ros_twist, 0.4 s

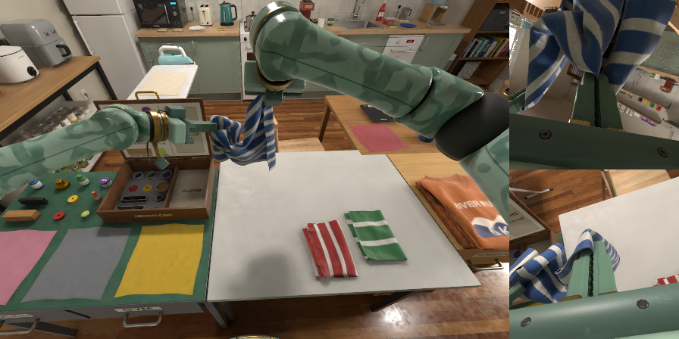R 570 -37 1290, 70 0 -72, -2 -100 -2, 2. L 565 113 1212, 56 -75 -37, 75 64 -16, 2. Base. Head 0 46. Camera 108 0 1521, 70 0 -72, 0 -100 0

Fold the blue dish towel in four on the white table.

right_twist: {linear: {x: 0.013, y: 0.002, z: 0.104}, angular: {x: 0.22, y: 0.42, z: -0.22}}
right_gripper: {position: 0.000}
left_twist: {linear: {x: -0.003, y: 0.002, z: -0.051}, angular: {x: -0.21, y: -0.31, z: -0.29}}
left_gripper: {position: 0.005}
cmd_vel: {linear: {x: 0.000, y: 0.000}, angular: {z: 0.000}}
head: {pan: 0.00, tilt: 0.00}
